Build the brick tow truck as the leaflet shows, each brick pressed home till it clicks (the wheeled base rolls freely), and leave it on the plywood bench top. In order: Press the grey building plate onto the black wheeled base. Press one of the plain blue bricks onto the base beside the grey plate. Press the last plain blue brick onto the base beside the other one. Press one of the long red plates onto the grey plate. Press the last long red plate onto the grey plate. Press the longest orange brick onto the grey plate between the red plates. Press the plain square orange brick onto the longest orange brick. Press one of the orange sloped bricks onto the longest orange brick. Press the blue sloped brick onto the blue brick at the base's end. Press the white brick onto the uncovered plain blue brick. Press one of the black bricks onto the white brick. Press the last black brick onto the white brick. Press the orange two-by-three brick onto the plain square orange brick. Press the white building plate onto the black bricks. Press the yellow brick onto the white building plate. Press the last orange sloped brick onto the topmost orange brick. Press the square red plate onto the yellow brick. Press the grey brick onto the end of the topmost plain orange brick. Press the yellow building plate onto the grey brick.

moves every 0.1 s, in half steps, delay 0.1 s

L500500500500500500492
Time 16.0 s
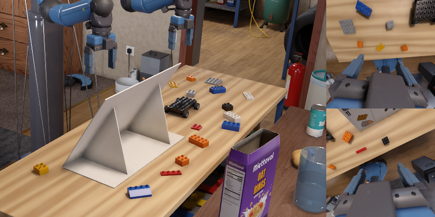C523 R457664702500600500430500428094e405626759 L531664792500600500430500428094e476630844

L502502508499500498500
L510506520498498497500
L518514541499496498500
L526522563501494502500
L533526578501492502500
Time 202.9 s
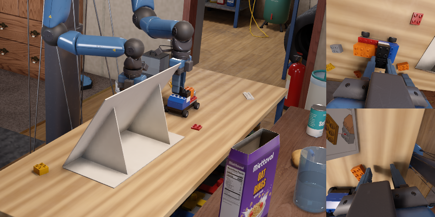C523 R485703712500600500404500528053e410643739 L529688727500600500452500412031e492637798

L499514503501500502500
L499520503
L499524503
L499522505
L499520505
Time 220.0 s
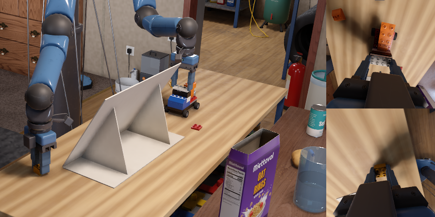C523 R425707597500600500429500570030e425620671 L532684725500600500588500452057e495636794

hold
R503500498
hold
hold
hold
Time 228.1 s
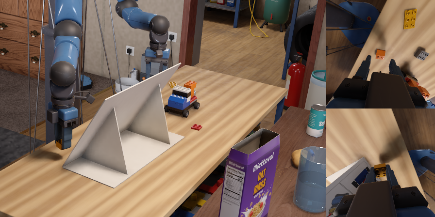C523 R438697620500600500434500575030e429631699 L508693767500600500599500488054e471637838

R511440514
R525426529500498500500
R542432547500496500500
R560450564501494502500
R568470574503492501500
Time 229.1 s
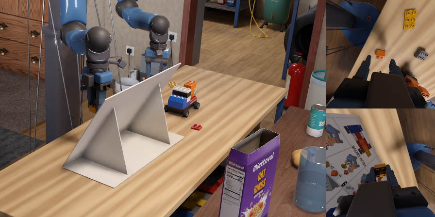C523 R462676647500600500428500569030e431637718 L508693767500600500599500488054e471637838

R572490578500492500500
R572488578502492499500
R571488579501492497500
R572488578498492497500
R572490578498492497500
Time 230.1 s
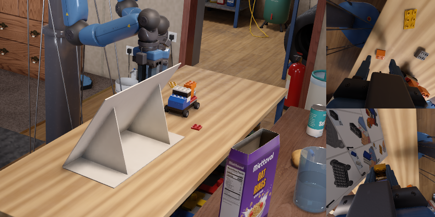C523 R501669690503600497419504558030e434638728 L507693767500600500599500488054e471637838

R572488578501492497500
R573488580502492499500
R572488578502492499500
R569492575503492501500
R562504568504492502500
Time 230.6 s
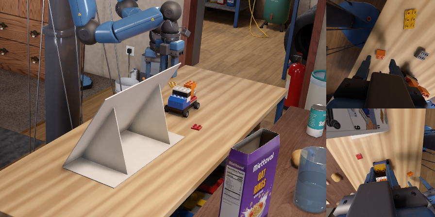C523 R520666711505600498415505552030e444636729 L508693767500600500599500488054e471637838

R552518560503494505500
R536534541500496504500
R523544526500498504500
R510544513
R505536504
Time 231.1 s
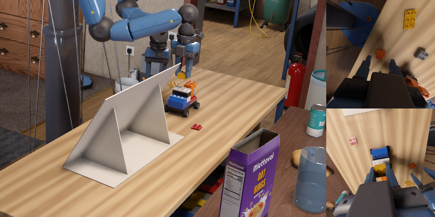C523 R532673725500600499412500548030e455633731 L508693767500600500599500488054e471637838

R501528502
R498518501
R500508500
R500502500
hold
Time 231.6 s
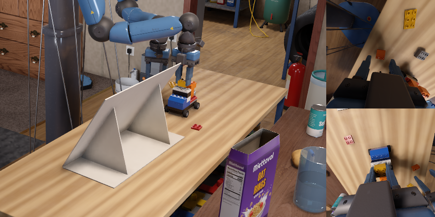C523 R533680725500600500412500548030e454633731 L508693767500600500599500488054e471637838

hold
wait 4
R497506499
R496510500500498500500
R496510500
R497508502
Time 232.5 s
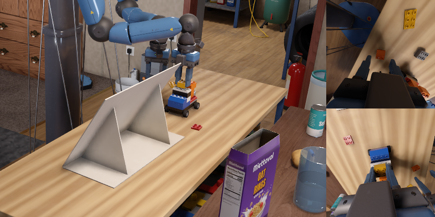C523 R532681725500600500412500548030e454633731 L508693767500600500599500488054e471637838

R500504500
R502502499
R500508500
R500514500
R497518499501500502500
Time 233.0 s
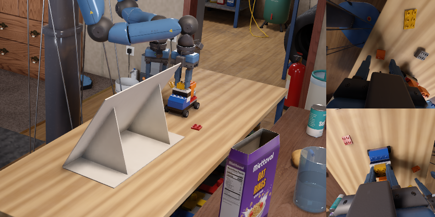C523 R532682726500600500412500547030e453633731 L507693767500600500599500488054e471637838

R496522498 L502500499
R496520498
hold
R497512499
R499506498
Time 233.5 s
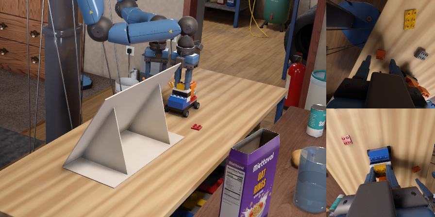C523 R532683726500600500412500547030e453633731 L507693767500600500599500488054e471637838

R500504500
R500504500500500500500
hold
hold
hold
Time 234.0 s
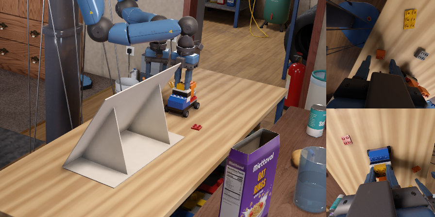C523 R532683726500600500412500547030e453634731 L507693767500600500599500488054e471637838

R499502498500500500510
R499502498500500500504
R500500500500500500507
R500498500
hold
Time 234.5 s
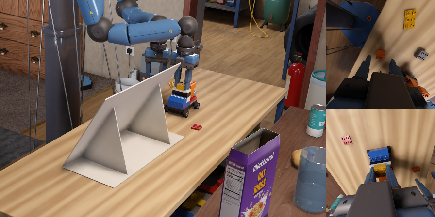C523 R532683725500600500412500547030e453634731 L508693767500600500599500488054e471637838

hold
R500498500500500500516
R500484500 L500508500
R502464499 L500516500498498501500
R506442487 L500516500
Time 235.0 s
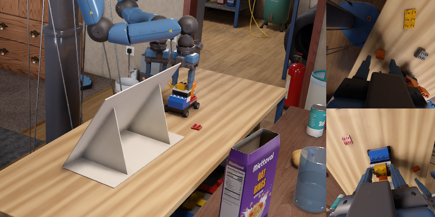C523 R532681725500600500412500547053e453634731 L508694767500600500599500488054e471637838

R512436469 L500512500
R524474443500498500500 L500508500
R534522424500496500500
R536548416 L502500499
R536556416500496500500
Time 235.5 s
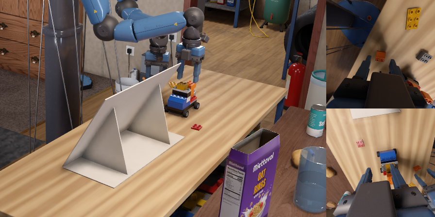C523 R537674714500600500411500546053e460631727 L508697767500600500599500489054e471637838

R534558417
R533558422497498499500
R526560442497498499500
R516558465
R507546484
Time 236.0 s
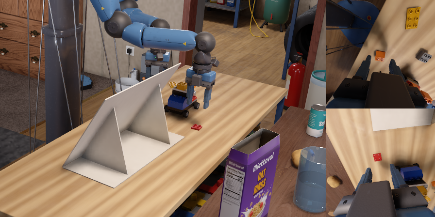C523 R546690693499600500410499544053e471624718 L508697767500600500599500489054e471637838

R501532495
hold
R500504500
hold
hold
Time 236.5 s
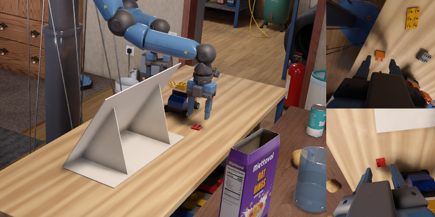C523 R547697691500600500410500544053e473623717 L508697767500600500599500489054e471637838

L499520498
L497540495
L498544497500502500500
L499536498500502500460
L499522498500500500460
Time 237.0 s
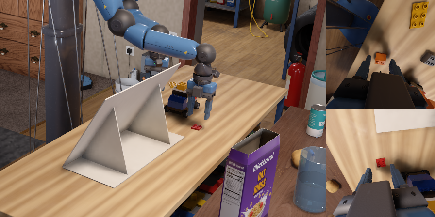C523 R547697691500600500410500544053e473623717 L508704766500600500599500488054e472637837

L500508500500500500460
hold
L500500500500500500460
L500500500500500500469
hold
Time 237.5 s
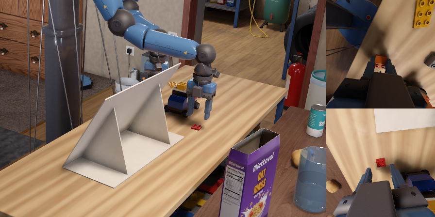C523 R547697691500600500410500544053e473623717 L508707766500600500599500488031e472638837

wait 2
L500480500500502500500
L502462499500508500500
L509452492500530500500
L515452486500552500500
L520462483500562500500
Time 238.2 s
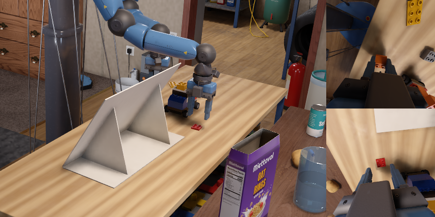C523 R547697691500600500410500544053e473623717 L508700765500600500597500477031e472638836

L522474482500566500500
L522480482500566500500
L522480482500566500500
L520480483500568500500
L520480483500568500500
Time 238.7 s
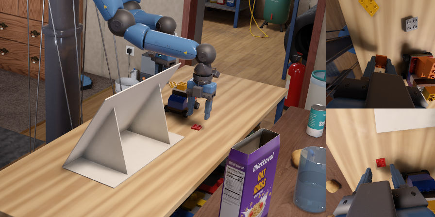C523 R547697691500600500410500544053e473623717 L514692761500600500567500425031e475638830

L522480482499568498500
L522478482499568498500
L520478483502568499500
L522480482502568499500
L522480482500568500500
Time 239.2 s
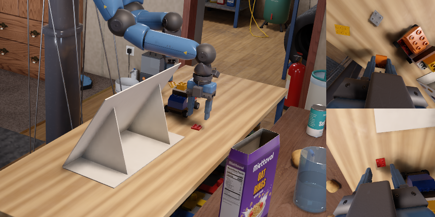C523 R547697691500600500410500544053e473623717 L520686756500600500508500400031e479638824

L520480483500566500500
L520478483500566500500
L522478482500568500500
L522480482500568500500
L520480483500568500500
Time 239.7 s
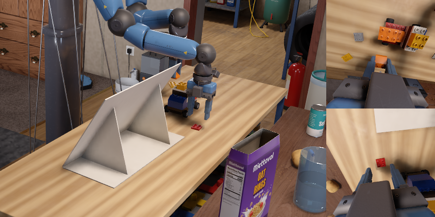C523 R547697691500600500410500544053e473623717 L526681751500600500446500416031e484637817

L520478483500568500500
L520480483500568500500
L522480482500568500500
L522478482500566500500
L520480483500566500500
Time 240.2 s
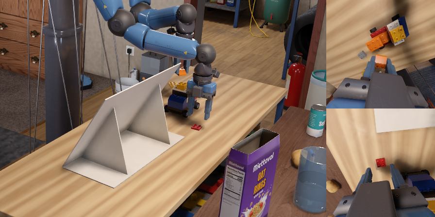C523 R547697691500600500410500544053e473623717 L532675746500600500406500465031e488636810

L520480483500566500500
L519480484500562500500
L517484485499556498500
L515492486499548498500
L513502490500542500500
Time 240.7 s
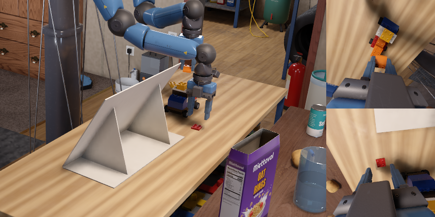C523 R547697691500600500410500544053e473623717 L538670741500600500403500523031e493633804

L509516495500530500500
L507526496500520500500
L503526498
L502518499
L498510501
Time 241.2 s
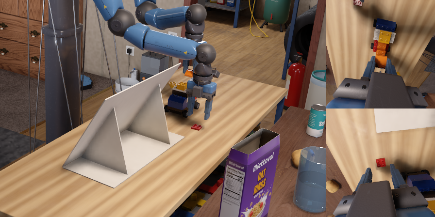C523 R547697691500600500410500544053e473623717 L540675740500600500412500547031e494633803

hold
hold
L500498500500502500500
hold
hold
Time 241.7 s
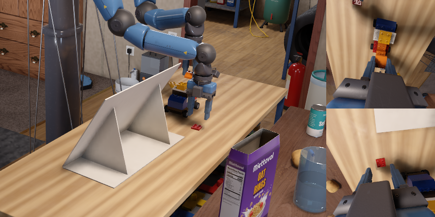C523 R547697691500600500410500544053e473623717 L540676740500600500412500547031e494633803

hold
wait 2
R497520499 L500508500
R496538498 L500516500
R498540497 L501518502
R499534498500500500460 L501516502
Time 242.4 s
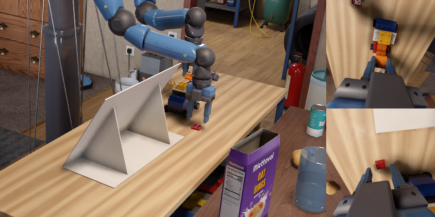C523 R547701691500600500410500544053e474622716 L540678740500600500412500548031e494633803

R500522500500500500460 L500514500
R500508500500500500460 L500512500
L498510501
R498500501500500500460 L498508501
R498500501500500500469
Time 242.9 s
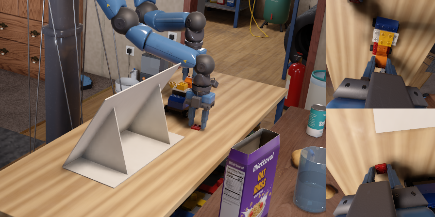C523 R547707690500600500410500544031e476620715 L540682740500600500412500548031e494633804

L502502499
L500508500
L499514503
L500520504
L499524505503500501500
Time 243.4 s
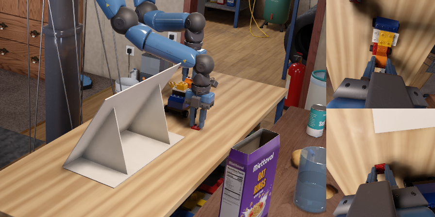C523 R546706691500600500410500544025e476620715 L540682740500600500412500548031e494633804

hold
hold
L499514503501500502500
L499506503
L500504500
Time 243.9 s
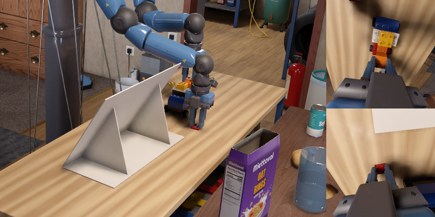C523 R546707691500600500410500544025e476620715 L540683740500600500412500548031e494633804

hold
hold
hold
L500502500500500500510
L500500500500500500507
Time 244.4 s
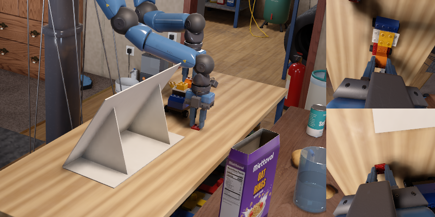C523 R546707691500600500410500544025e476620715 L540683740500600500412500548031e494633804

L500498500
hold
hold
R500498500 L500496500500500500516
R498482501 L500484500
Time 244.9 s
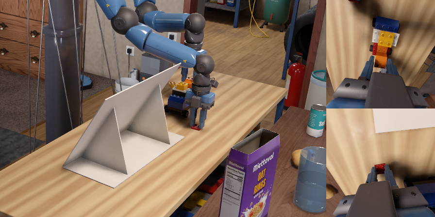C523 R547707690500600500410500544025e476620715 L540683740500600500412500548038e494633804

R498462504 L500468504
R495438515 L503462524500496500500
R488418531 L508468549500492500500
R478416553500502500500 L513504572500488500500
R472424570 L514540585500486500500
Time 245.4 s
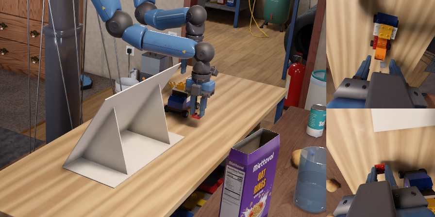C523 R545694694500600500410500544025e470625719 L541676745500600500411500545054e493634807

R467434578501502502500 L515556591500484500500
R468438580501504502500 L517558586500484500500
R470444574 L510560564500490500500
R473452568501502502500 L507560538502494499500
R477464558 L503548517
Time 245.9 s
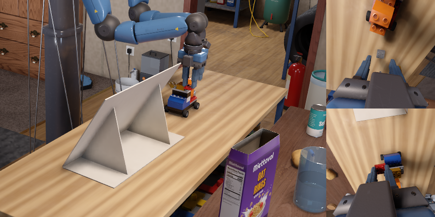C523 R537675714500600499411501546025e459631727 L545689767499600499406500533054e486637820

R480478549501502502500 L501532506
R486502534 L500514500
R492522519
R498524508
R499516503 L500500500
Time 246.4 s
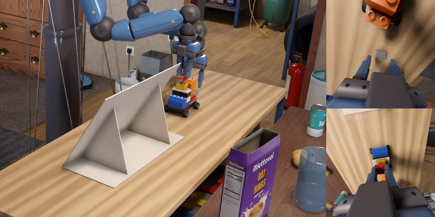C523 R532672725499600500412500547025e455633731 L545697769500600500405500532054e485637821

R500508500
hold
hold
hold
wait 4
R498502501 L500520500
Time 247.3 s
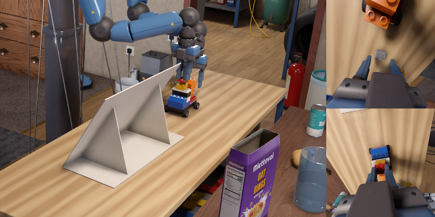C523 R532675725499600500412500547025e455633731 L545697769500600500405500532054e485637821

R498506501 L499540498
R498506501 L499542498
R500506500 L500534500500500500460
R500506500 L500520500500500500460
R498506501 L500508500499500498460
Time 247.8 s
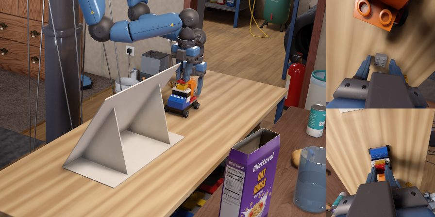C523 R532676725499600500412500547025e454633731 L545706769500600501405500532054e485637820

R500504500
R502504499 L498500501500500500460
R500510500 L500500500500500500469
R497518499
R496526498
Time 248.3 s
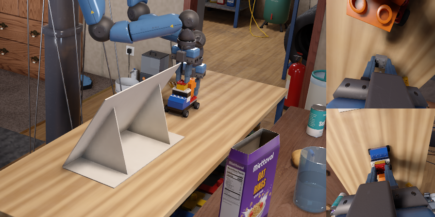C523 R532677725500600500412500547025e454633731 L545707769500600500405500532031e485637820

R496528498
R495526499
hold
R497516499
R497506499
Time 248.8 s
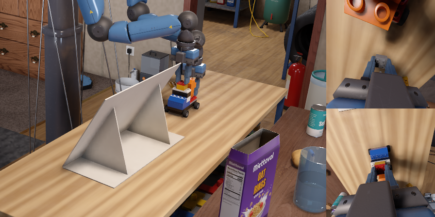C523 R532678725501600500412501547025e454633731 L545707769501600500405501532031e485637820

R499504498
hold
hold
hold
R500502500500500500510
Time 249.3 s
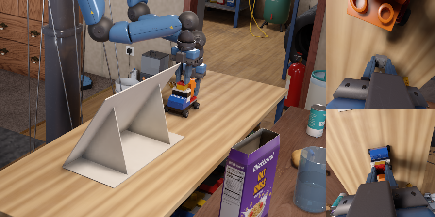C523 R532678725500600500412500547025e454633731 L545707769501600500405500532031e485637820

R500498500500500500507
hold
hold
hold
R500496500
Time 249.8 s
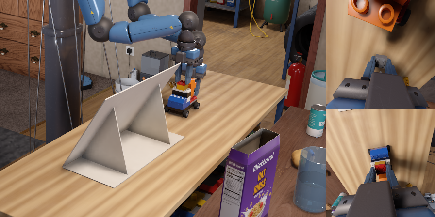C523 R532678725500600500412500547032e454633731 L546707769500600500405500532031e485637820

R500482500
R499468498500492500500
R498466497502470499500
R496470493503450498540 L500496500
R495484491503440498540 L499482498
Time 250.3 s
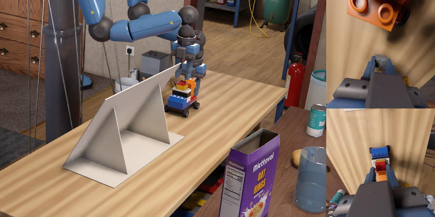C523 R532673725501600500408500538032e454633731 L545707769500600500405500532031e485637820

R495498491503436498540 L498464497500502500500
R496502493502434496540 L499438482500504500500
R495502491502434496538 L497418467500506500500
R495504491502436496500 L496410451501510502500
R495504491503436493500 L495412445501512502500
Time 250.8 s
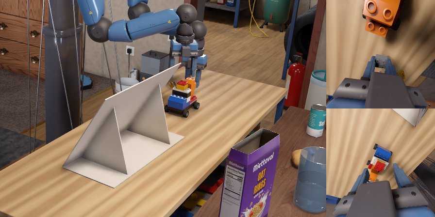C523 R531671723502600504402503479077e453634730 L545694765501600500406501535031e486637819

R495504491503434493500 L497418444500512500500
R495504491501434495500 L497428448498512501500
R496502493500436493500 L497440455499510503500
R496502493500436493500 L496454463501508502500
R495502491500436493500 L497486472500506500500
